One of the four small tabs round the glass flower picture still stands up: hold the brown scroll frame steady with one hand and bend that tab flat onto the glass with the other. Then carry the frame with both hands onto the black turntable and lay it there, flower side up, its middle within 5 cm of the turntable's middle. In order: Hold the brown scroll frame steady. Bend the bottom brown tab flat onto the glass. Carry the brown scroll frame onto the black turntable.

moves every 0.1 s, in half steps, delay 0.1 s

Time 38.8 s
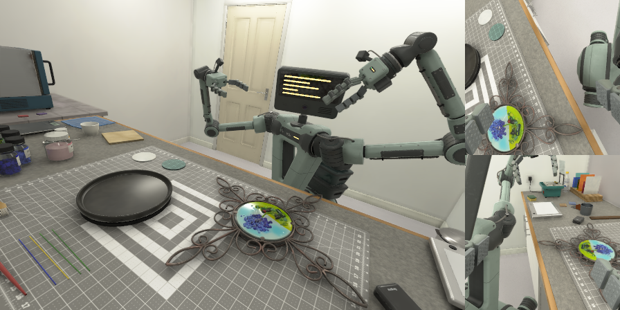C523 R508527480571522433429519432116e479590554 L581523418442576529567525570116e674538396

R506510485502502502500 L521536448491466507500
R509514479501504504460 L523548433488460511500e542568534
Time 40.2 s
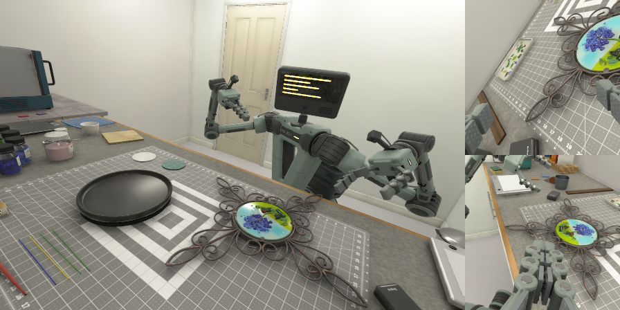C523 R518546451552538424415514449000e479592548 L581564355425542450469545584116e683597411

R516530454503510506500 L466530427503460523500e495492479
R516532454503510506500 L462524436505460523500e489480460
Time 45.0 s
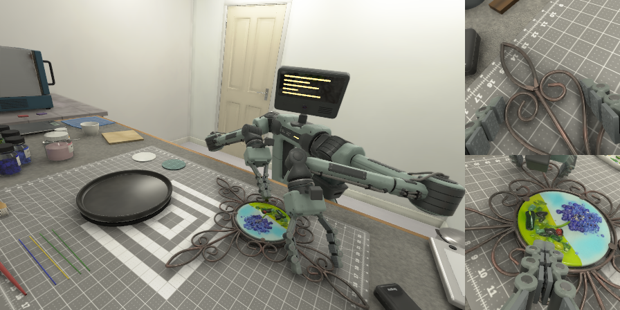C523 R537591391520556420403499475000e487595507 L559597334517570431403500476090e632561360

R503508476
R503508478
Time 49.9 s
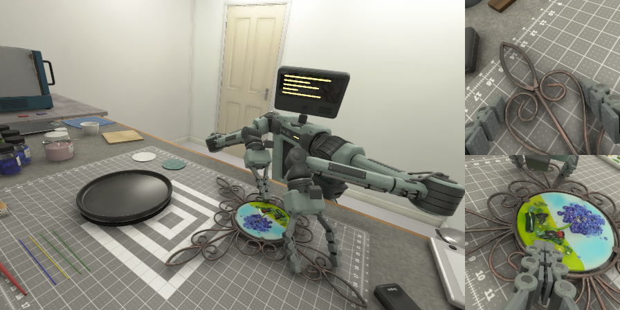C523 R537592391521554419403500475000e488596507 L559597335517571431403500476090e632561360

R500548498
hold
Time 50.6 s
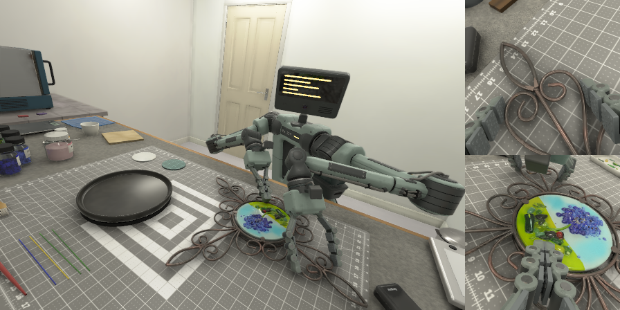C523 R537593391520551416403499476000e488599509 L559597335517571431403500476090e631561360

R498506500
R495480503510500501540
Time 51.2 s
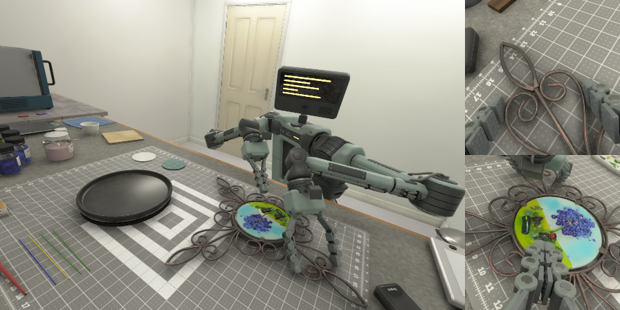C523 R532584395524558422404499471000e484589511 L559597335516571431403500477090e632561360

R419500558512478504540
R420502556512478504540
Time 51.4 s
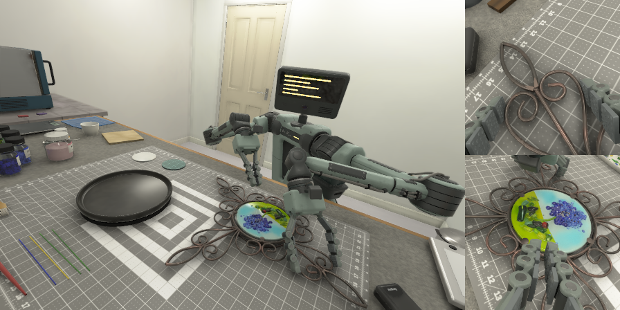C523 R524583401529561427407500463019e481588517 L559597335516571431403500477090e632561360

R420504554511478506532
R424504554511478506500
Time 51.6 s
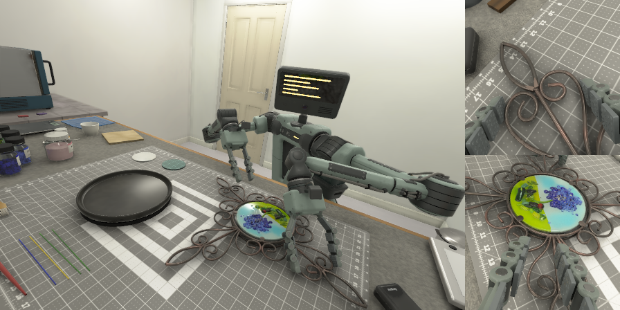C523 R517583406533564431410500457039e481588520 L559597335516571431403500477090e632561360

R435504548510480503500
R448502537508486503500
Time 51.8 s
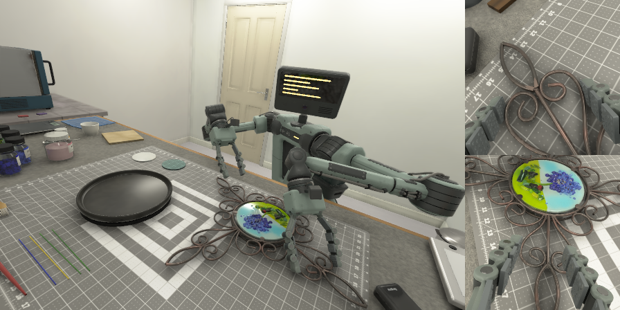C523 R507584413538568437415500448058e479586525 L559597335516571431403500477090e632561360

R464502523506490503500
R478502513504494503500
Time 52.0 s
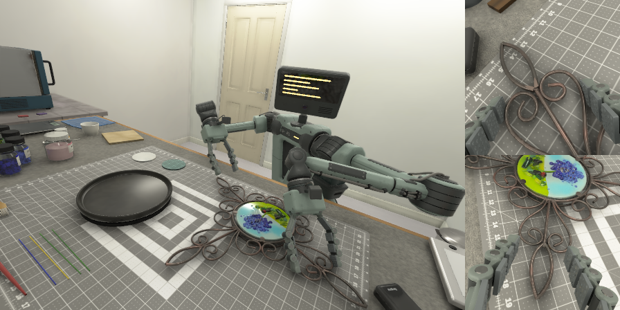C523 R502584417541570441417501444057e479585526 L559597335516571431403500477090e632561360

R491502507
hold
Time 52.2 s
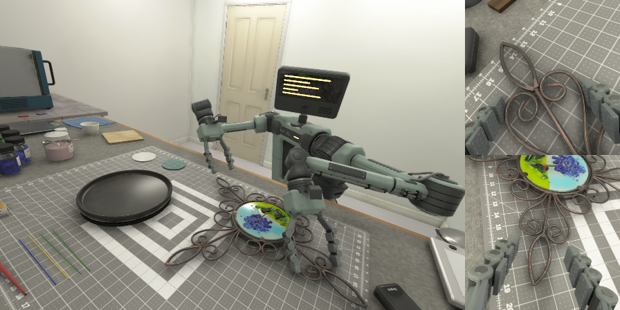C523 R500584418542570442418501442057e478585526 L559597335516571431403500477090e632561360

hold
hold
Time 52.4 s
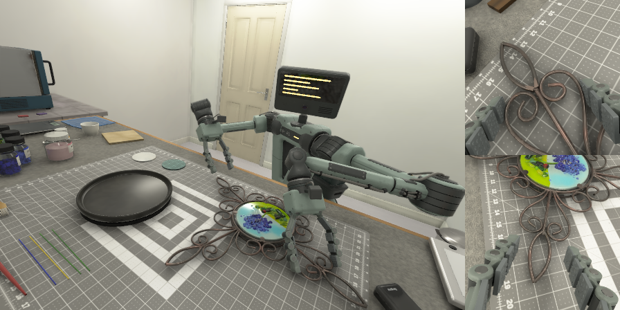C523 R500584418541571443418501442057e478585526 L559597335516571431403500477090e632561360

hold
R503508494
R505516491
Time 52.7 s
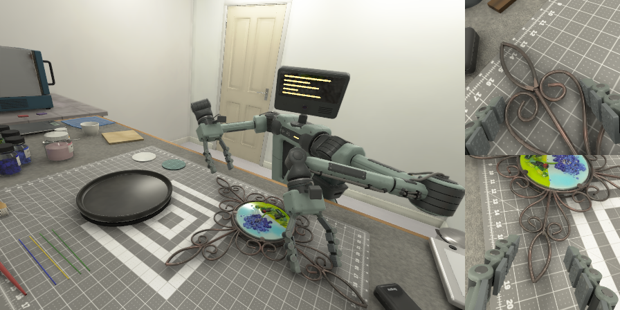C523 R500585418541571443418501442057e478585526 L559597335517571431403500477090e632561360

R508528485
R510536483
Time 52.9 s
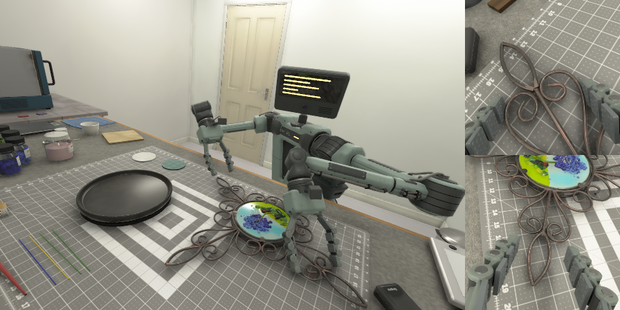C523 R501587416541571443418501442057e479586525 L559597335516571431403500477090e632561360

R508536487
R505532495
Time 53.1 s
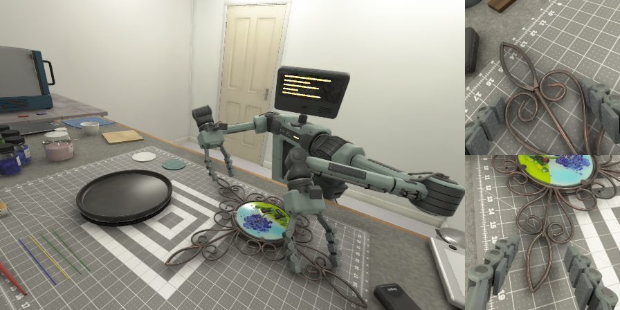C523 R502591414541571443418501442057e479588525 L559597335516571431403500477090e632561360

R502526498
R500520500
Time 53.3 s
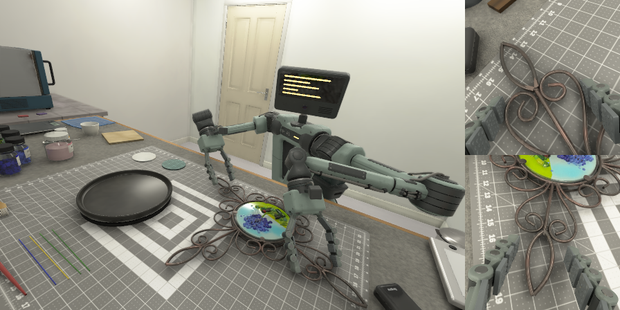C523 R502594414541571443418501442057e480589525 L559597335516571431403500477090e632561360

hold
R500502500
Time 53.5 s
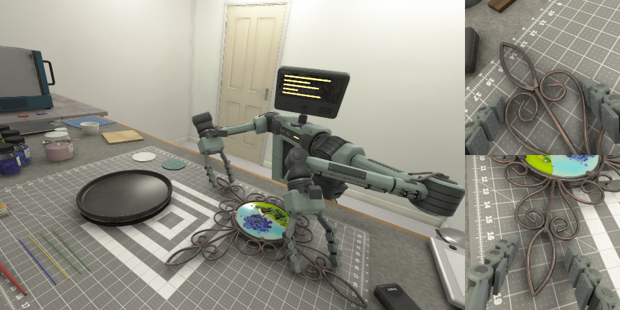C523 R502596414541571443418501442057e480591525 L559597335516571431403500477090e632561360

R500500500500500500460
R500500500500500500460
R500500500500500500460
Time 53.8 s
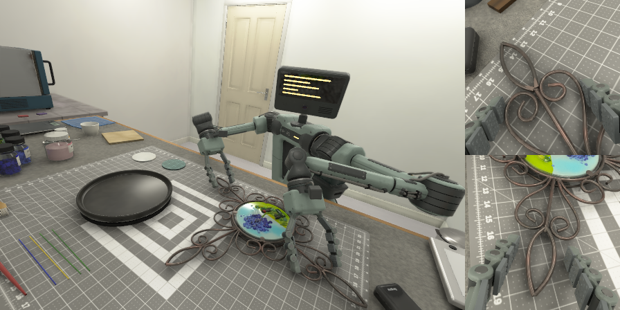C523 R502596414541571443418501442057e480591525 L559597335516571431403500477090e632561360

hold
R500500500500500500460
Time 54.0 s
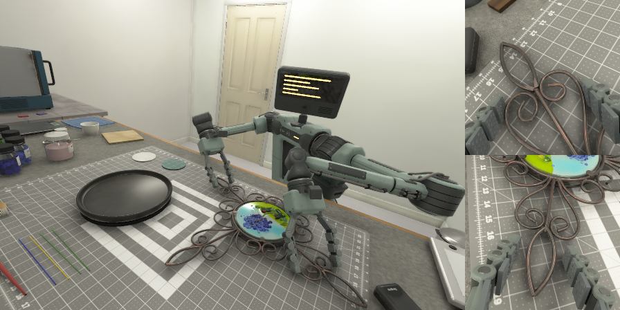C523 R502596414541571443418501442049e480591525 L559597335516571431403500477090e632561360

R500500500500500500463
hold
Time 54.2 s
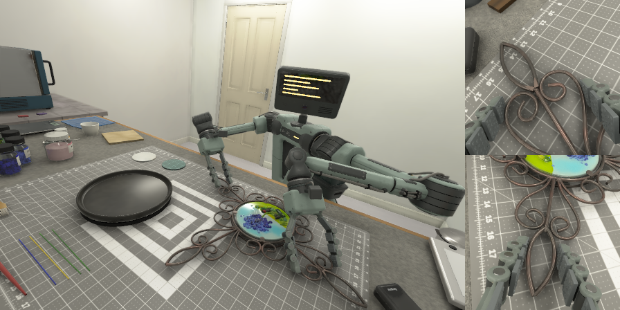C523 R502596414541571443418501442035e480591525 L559597335517571431403500477090e632561360

hold
hold
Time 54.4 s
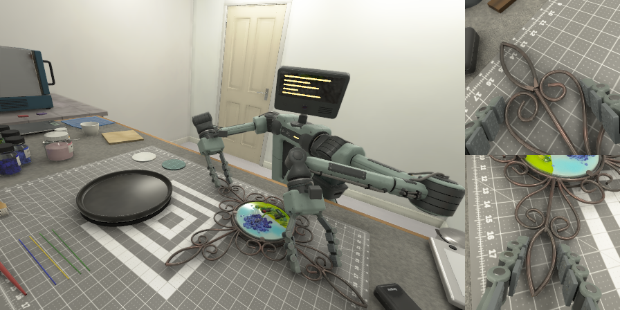C523 R502596414541571443418501442035e480591525 L559597335517571431403500477090e632561360

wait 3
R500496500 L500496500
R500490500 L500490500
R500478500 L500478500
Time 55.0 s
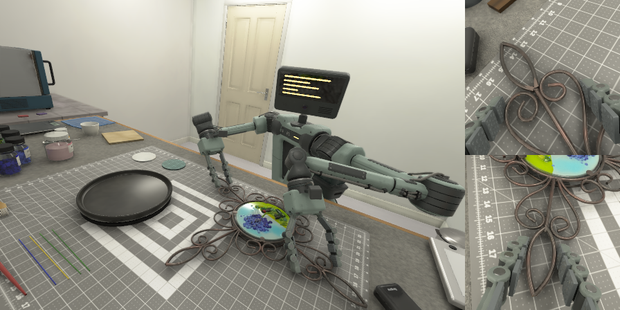C523 R502596414541571443418501442035e480591525 L559597335517571431403500477090e632561360

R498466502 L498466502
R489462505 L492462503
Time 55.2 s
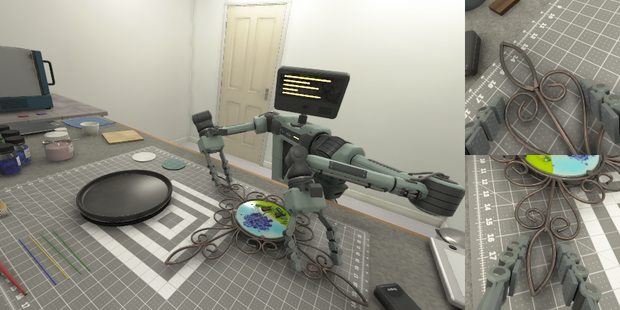C523 R502592414542571443418501442035e480589524 L558594335517571432403500477090e631560360

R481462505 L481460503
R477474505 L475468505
